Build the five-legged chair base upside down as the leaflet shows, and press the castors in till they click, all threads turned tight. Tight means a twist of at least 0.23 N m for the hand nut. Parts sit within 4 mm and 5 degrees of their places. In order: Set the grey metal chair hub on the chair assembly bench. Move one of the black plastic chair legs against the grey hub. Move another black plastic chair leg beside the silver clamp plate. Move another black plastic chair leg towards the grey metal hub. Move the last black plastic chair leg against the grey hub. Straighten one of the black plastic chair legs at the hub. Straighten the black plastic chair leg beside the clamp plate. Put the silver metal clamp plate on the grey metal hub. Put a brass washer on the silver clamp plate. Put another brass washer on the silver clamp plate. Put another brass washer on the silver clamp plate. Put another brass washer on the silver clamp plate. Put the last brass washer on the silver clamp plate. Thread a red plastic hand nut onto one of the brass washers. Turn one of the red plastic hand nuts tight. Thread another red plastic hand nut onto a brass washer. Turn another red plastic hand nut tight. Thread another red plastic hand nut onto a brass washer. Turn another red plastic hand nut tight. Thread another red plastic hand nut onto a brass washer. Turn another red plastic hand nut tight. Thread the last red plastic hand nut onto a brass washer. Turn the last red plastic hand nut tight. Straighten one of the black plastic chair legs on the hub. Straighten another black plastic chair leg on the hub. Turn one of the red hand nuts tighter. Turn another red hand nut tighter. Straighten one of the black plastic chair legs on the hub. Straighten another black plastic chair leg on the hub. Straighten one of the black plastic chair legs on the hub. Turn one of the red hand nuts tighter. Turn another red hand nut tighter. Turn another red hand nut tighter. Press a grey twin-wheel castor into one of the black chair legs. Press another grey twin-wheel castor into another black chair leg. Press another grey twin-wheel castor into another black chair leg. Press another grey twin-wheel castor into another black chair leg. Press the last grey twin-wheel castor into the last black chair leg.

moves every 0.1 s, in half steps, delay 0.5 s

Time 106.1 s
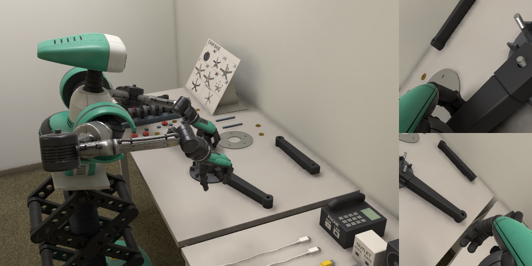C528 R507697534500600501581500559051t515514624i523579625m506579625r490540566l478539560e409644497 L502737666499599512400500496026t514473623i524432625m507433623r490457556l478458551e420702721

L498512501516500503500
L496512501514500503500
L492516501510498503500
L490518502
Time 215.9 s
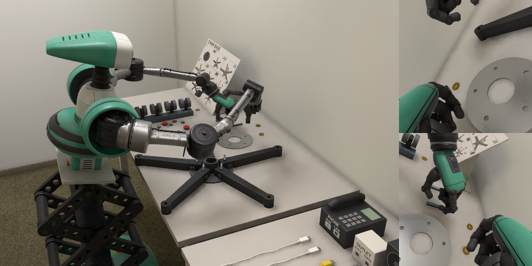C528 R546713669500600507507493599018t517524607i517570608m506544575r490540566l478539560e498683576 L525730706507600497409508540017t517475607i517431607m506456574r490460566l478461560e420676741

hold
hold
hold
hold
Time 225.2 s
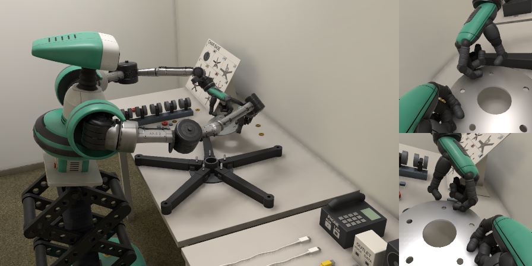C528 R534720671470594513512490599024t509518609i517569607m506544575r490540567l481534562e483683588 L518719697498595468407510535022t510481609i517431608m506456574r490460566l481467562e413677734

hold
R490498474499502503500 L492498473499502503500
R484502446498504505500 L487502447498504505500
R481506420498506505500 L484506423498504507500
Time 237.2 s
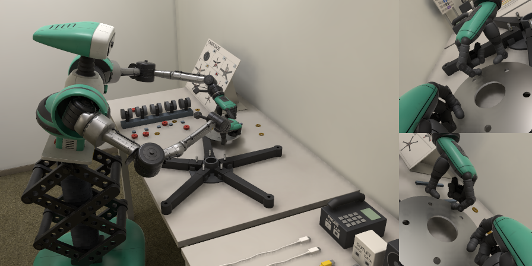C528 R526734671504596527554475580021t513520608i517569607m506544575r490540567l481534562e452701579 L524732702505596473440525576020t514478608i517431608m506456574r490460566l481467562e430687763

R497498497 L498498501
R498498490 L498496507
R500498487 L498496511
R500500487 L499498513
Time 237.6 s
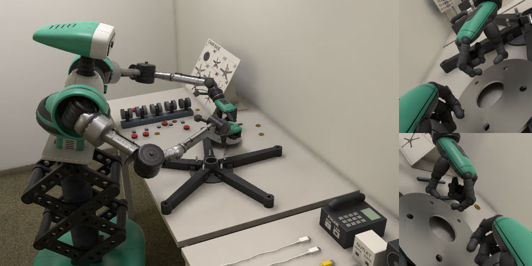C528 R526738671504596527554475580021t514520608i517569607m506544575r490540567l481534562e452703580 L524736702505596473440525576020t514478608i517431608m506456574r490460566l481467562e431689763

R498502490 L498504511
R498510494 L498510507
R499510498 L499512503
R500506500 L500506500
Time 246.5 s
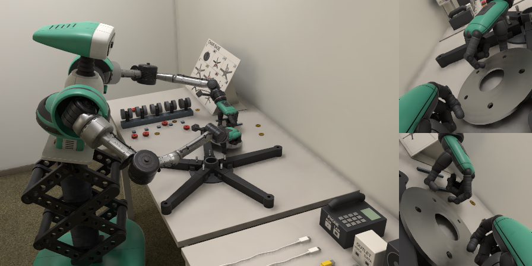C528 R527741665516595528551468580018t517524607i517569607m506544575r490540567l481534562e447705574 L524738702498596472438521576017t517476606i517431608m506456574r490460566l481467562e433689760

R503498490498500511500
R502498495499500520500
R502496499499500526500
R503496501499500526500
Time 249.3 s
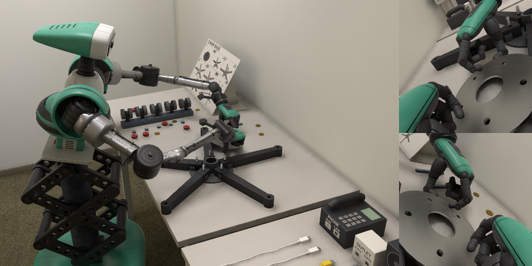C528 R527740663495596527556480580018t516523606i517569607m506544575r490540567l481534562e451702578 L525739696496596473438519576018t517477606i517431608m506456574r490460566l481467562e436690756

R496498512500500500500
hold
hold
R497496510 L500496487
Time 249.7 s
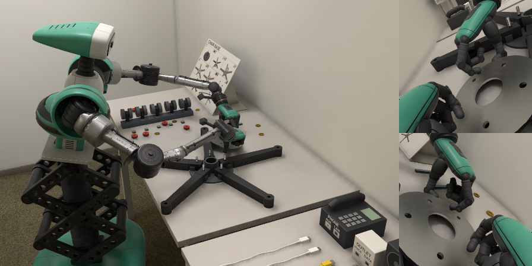C528 R527740664495596527557480580019t514522606i517569607m506544575r490540567l481534562e452702579 L525739695497596473438519576019t514478607i517431608m506456574r490460566l481467562e436689756

R497494510 L500494487
R498488511 L500490487
R498484511 L498484488
R497476510 L498476488
R495470510 L498470490
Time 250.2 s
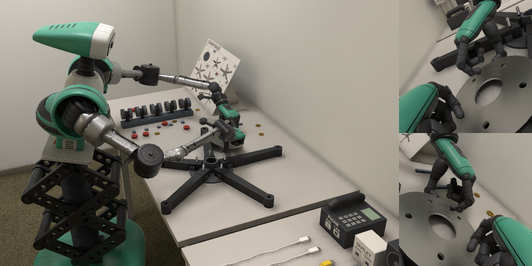C528 R527740664495596527556481580019t513522606i517569607m506544575r490540567l481534562e452702579 L525739695497596473438519576020t514478607i517431608m506456574r490460566l481467562e436689756

R495466510 L498466490
R495464510 L498464490
R497462510 L498464488
R496464508 L498464488
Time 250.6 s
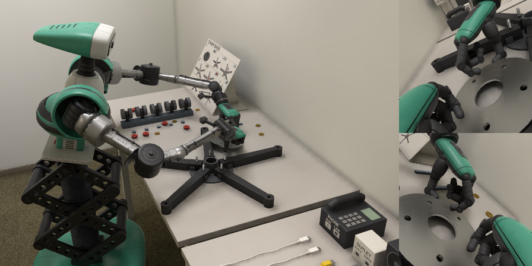C528 R527739664495596527557481580020t513521607i517569607m506544575r490540567l481534562e452702579 L525738695496596473438519576020t513479608i517431608m506456574r490460566l481467562e436688756

R495468508 L498468488
R495474508 L498472490
R497480510 L498482490
R497486510 L498488488
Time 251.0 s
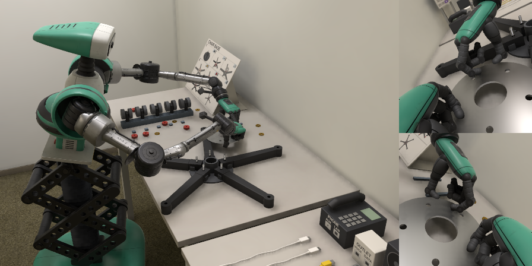C528 R527733664495596527557481580020t513521608i517569607m506544575r490540567l481534562e453700578 L525732695497596473438519576020t513479608i517431607m506456574r490460566l481467562e436686757

L498492488
R496492508
hold
hold
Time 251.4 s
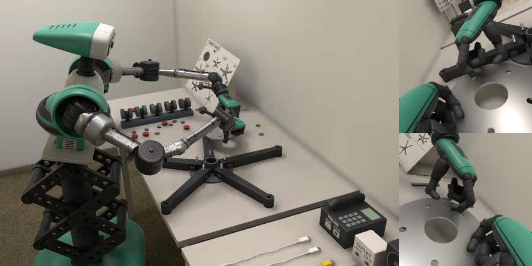C528 R527728664495596527556481580020t513521608i517569607m506544575r490540567l481534562e453698577 L525726695497596473438519576020t513479608i517431607m506456574r490460566l481467562e436684758

R490484489501502504500 L493484469499502503500
R482476468500504506500e490486467 L488474449500504506500
R479470454501506508500e486484456 L485466435501506508500
R475470450503506509500e482488456 L483468430502506510500e525476474
R473476444503506509500e474492452 L482474423502508510500e525478469
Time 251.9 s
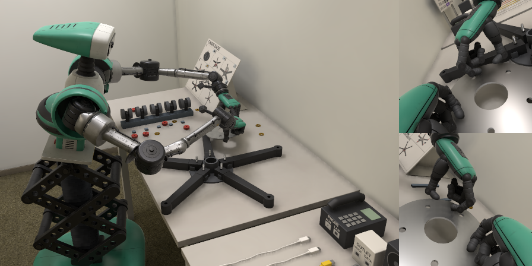C528 R527727664495596527556481580020t513521608i517569607m506544575r490540567l481534562e454697578 L525726695497596473438519576020t513479608i517431607m506456574r490460566l481467562e436684758

R470478436503506508500 L482476417500508506500
R467486429502508506500 L477484408501508504500
R465492423501508504500 L475490403501508504500
R467496421499508503500 L474494401501508502500
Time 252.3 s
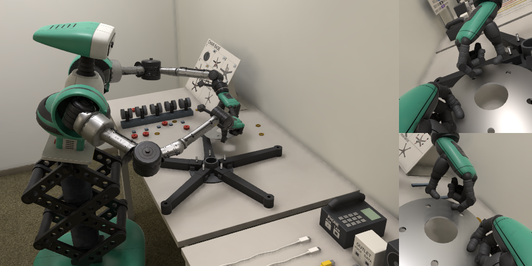C528 R524723656491596528560483578020t513521608i517569607m506544575r490540567l481534562e451696572 L523722686492596473439516578020t513479608i517431607m506456574r490460566l481467562e438682756

R467496421500508504500 L474494401499508503500e523492453
R467496421501508504500 L474494401499510503500e523490447
R465494423501508504500 L474494401501510502500
R466496425501508502500 L473498403501508502500
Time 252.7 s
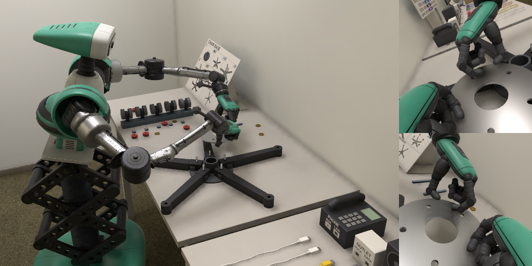C528 R519721643489595530564484575020t513521608i517569607m506544575r490540567l481534562e444694560 L520719673486596475443513581020t513479608i517431607m506456574r490460566l481467562e443679749

R470500434501508502500 L476498413501506502500
R481510460 L482508439
R491518486501502502500 L488518466500502500500
R497514503 L492516484
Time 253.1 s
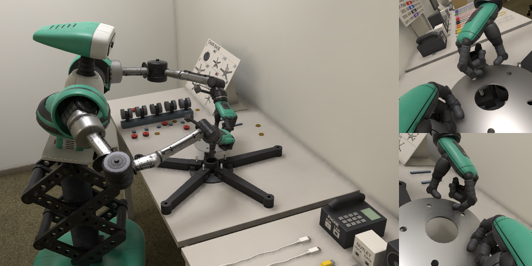C528 R512721622489594531569485570020t513521608i517569607m506544575r490540567l481534562e432691547 L515719653482596476449511585020t513479608i517431607m506456574r490460566l481467562e447678740

hold
hold
R497494510 L494494489
L496496489
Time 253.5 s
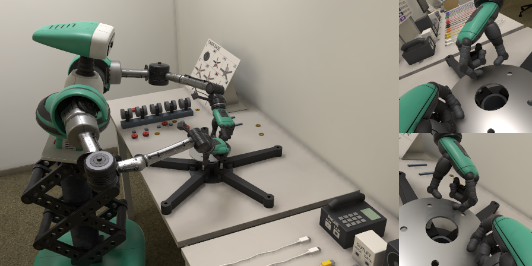C528 R507723609490594532573485567021t512521608i517569607m506544575r490540567l481534562e421685539 L511721640481596478452510587020t513479608i517431607m506456574r490460566l481467562e450679730

R500500506499500503500 L499502485499500503500
R503506501 L500508483497500503500
R504510500499500503500 L499512481497500503500
R504510500499500503500 L498510482497500503500
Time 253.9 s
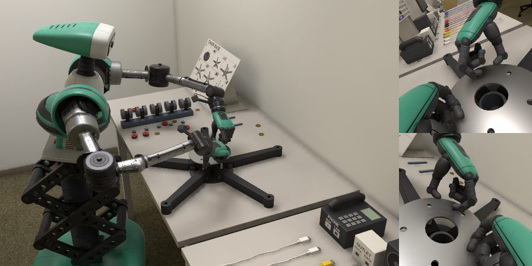C528 R507724609490594532573486567021t512521608i517569607m506544575r490540567l481534562e421685539 L511722639481596478452510587020t513479608i517431607m506456574r490460566l481467562e450680729

R501506504 L496508484
R500504506 L496506489
R499504509 L496506489
R499506509 L494506489
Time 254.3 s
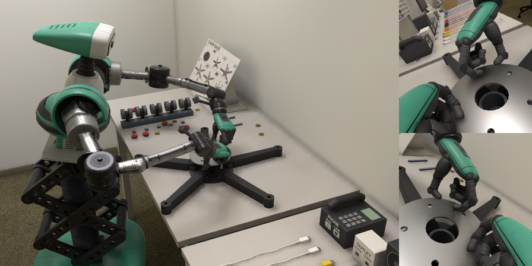C528 R507726608488594531573487567021t512521608i517569607m506544575r490540567l481534562e421686539 L512724638479595477452511587020t513479608i517431607m506456574r490460566l481467562e450681728

R499506509 L494506489
R499504509 L494504489
R497500510
hold
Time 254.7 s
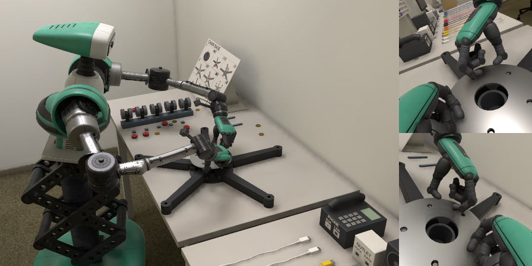C528 R508728607487594530573488567021t512521608i517569607m506544575r490540567l481534562e422687540 L512727637478595476452511587020t513479608i517431607m506456574r490460566l481467562e450683726

L495496491
hold
R500496511
R500500511 L494500489
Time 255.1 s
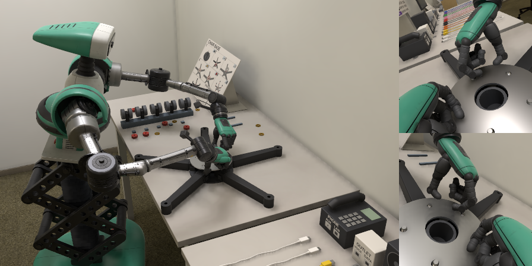C528 R508730607487594530573488567021t512521608i517569607m506544575r490540567l481534562e421687540 L512729637478595476452511587020t513479608i517431607m506456574r490460566l481467562e450684726

R499504509 L494506489e503496497
R499508509e504496500 L494508489
R499512509499500503500e505500502 L494512489
R499516509 L494516489501498502500
R499520509 L494520489
R499520509 L496520489
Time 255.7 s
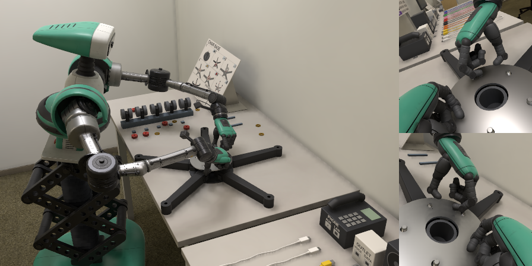C528 R508731607487594530573488567021t512521608i517569607m506544575r490540567l481534562e422688540 L512729637478595476452511587020t513479608i517431607m506456574r490460566l481467562e450684726

hold
hold
R498520501 L497518497
R497520491 L498518507
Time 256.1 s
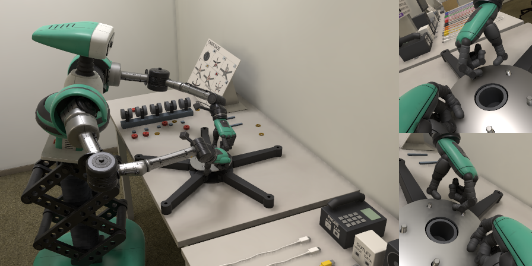C528 R508731607488595530573487567021t512521608i517569606m506544575r490540567l481534562e422687540 L512730637480595475452513587021t513479608i517430607m506456574r490460566l481467562e450684726

R496518484 L501518515
R496516478 L502512518
R497500474t502501499i499496500 L505484519i500500501
R494480472i499496500 L502464516
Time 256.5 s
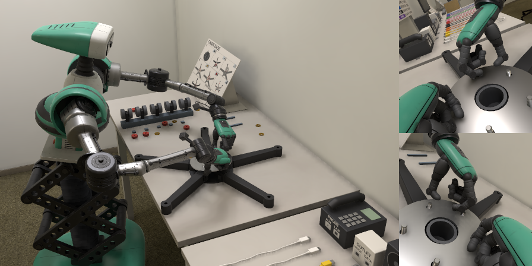C528 R508731607489595531573486567021t512521608i518569606m506544575r490540567l481534562e422687540 L512730637480594474451514586021t512479608i517430607m506456574r490460566l481467562e450685726

R486454480i500499501 L494444513
R477436483i500500501 L483434513
R472438489 L477438508
R476454492 L479454506e498474522
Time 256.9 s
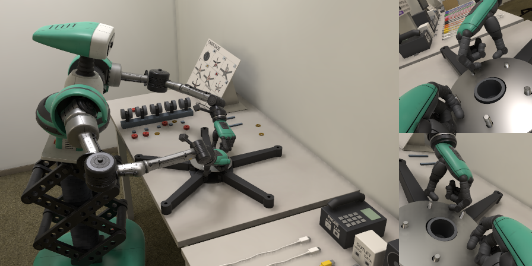C528 R507732606489594531572486568020t515523607i518572607m506544575r490540567l481534562e420687539 L512733640479594475451512587018t517476607i517431607m506456574r490460566l481467562e450686728

R487476494 L488476502
hold
R500500500 L500500500
R500500500500498500500
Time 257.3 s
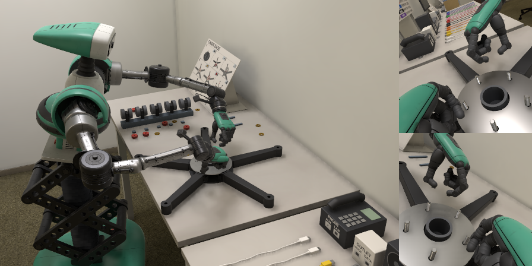C528 R505724600487594530573488567018t516524606i517569608m506544575r490540567l481534562e417682537 L511722643478595476451511587017t517476606i517430608m506456574r490460566l481467562e449681733

R498500501
hold
Lt499503500i499497499l499496497
Lt498508501i498492500
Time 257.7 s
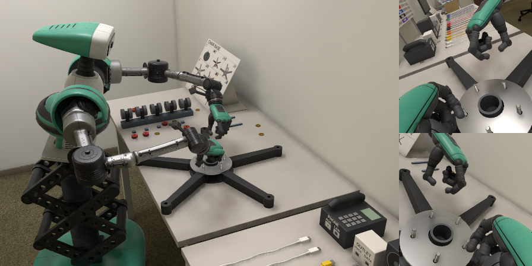C528 R502717599487594530573489567018t516524606i517569608m506544575r490540567l481534562e415678535 L508716644478595476451511587017t517476606i517430608m506456574r490460566l481467562e449678736

Lt498511507i498487507
Lt499514513i499484516l499498499
Lt500516516i500485515l500499500
Lt497519510i500484508l500499500
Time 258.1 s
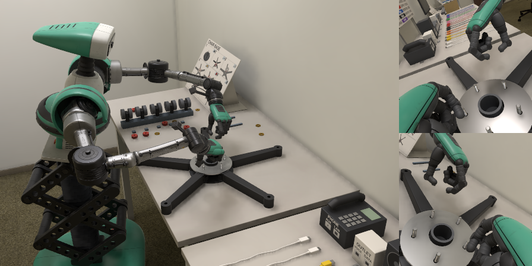C528 R502718599487594530573489568018t516524606i517569608m506544575r490540567l481534562e415678535 L508716644478595476451511587017t517476606i517430608m506456574r490460566l481466562e449678736

Lt500518503i500489502l500499501
Lt502512500i500493500
Lt501506499i500495499
Lt500502500i500496499
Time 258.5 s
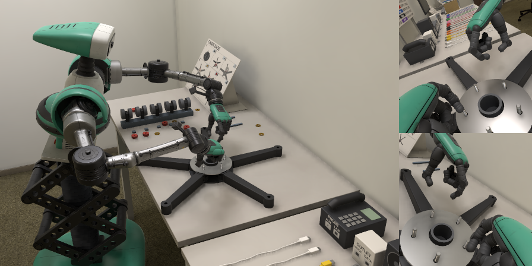C528 R502718599487594530573489568018t516524606i517569608m506544575r490540567l481534562e415678535 L508716644478595476451511587041t515490617i515412621m506456574r490460566l479462559e449678736

hold
R497498497 L500500504t500498501i500503501
R487492483497504499500 L503502525502502499500t500492501i500509501
R472482465493510498500 L506504551503506497500t500487501i500511501
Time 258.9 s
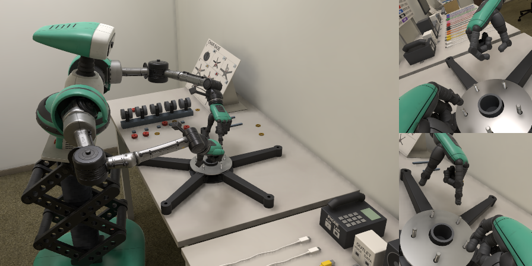C528 R502718599487594530573489568018t516524606i517569608m506544575r490540567l481534562e415678535 L508716644478595476451511587069t516511623i515397625m506456574r490460566l479461560e449678736

R457474448490514495500 L509508578505508496500t500487501i500512499
R447470436487516494500 L510510597505510496500i500513489e483502540
R444466429486518497500e412400498 L513510604506512493500i501514483e481500541
R443466427484518497500 L513512606506512493500t500500497i501510485e482502539
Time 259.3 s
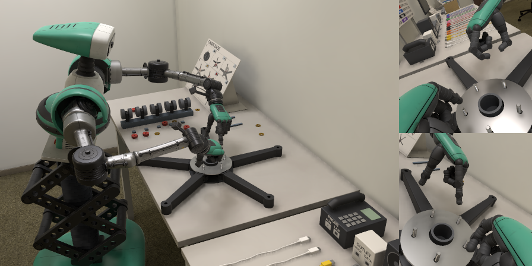C528 R501717599487594530573489568018t516524606i517569608m506544575r490540567l481534562e414678535 L508717645478595476452511587069t515511624i515397625m506456574r490460566l479461560e449678736

R443468425484518497500 L511514605507512495500t500496493i501509493e483504534
R443468425485518499500 L509512605507512495500t500491485i500503498e482500532
R445466425485518499500 L505510607506514493500t500489484i500504500e480500533
R445466426485516499500 L501512606506514493500t500490488i500502500e479502531
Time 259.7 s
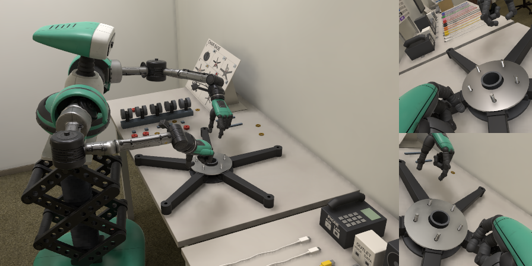C528 R494713588493597525579491561018t516524606i517569608m506544575r490540567l481534562e402662532 L510718659479596480456509589046t515496626i515414622m506456574r490460566l479461560e446679743

R448466429485516499500 L494512606506512493500t500496499i500501500e476500534
R452468434485516499500 L490510606506512493500t500495500i501508498m500500498r500500498l500500499e474498535
R461476446487512500500 L486510605504512494500t500499499i500501500m501500500r500500499l501500500e473500536
R471484462492508501500 L481512605504512494500t501500497r500500501e471498536
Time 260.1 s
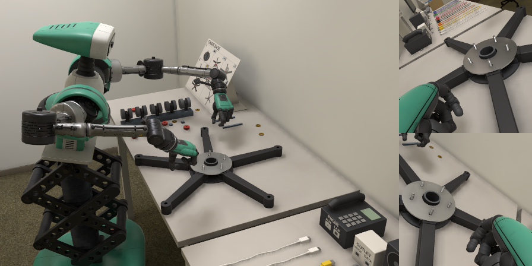C528 R480705570498599513587495549018t516524606i517569608m506544575r490540567l481534562e383645535 L513721684483598486466507594032t516488614i516426607m506456574r490460566l479461560e442679751

R486492480496504501500 L476512603506512493500t501498498m500500501r500500501
L471510602506512493500t501495499i501504499m500500499r500500499l500500499
L467510602504512494500t501490498i502510496m500500497r500500497l500500497
L463512601504512494500t500501500i500499500m500500501r500500501l499500500
